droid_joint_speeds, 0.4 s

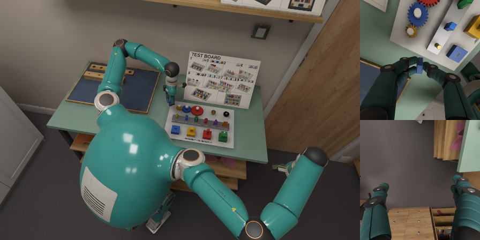R joints 104 141 -69 109 115 -99 -30, 272 -555 1013, 0 0 -100, 89 46 0, 126, tips 0 -75 146, 12 74 147, -12 74 147. L joints 123 64 -74 125 -74 90 -40, 392 106 926, 0 1 -100, -62 -78 -1, 6, tips 0 12 145, 12 -11 147, -12 -12 146. Torso joints 371. Base. Camera -239 -380 1824, 50 33 -80, 60 -79 5

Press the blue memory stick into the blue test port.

[0.00, 0.00, -0.01, 0.01, 0.00, 0.01, 0.00, 0.00, 0.000, 0.000, 0.000, 0.000, 0.000, 0.000, 0.000, 0.000, 0.000, 0.08, -0.73, -0.01, 0.10, -0.10, -0.10, -0.05, 1.00, 0.000, 0.000, 0.000, 0.000, 0.000, 0.000, 0.000, 0.000, 0.000, 0.005, 0.000, 0.000, 0.000]
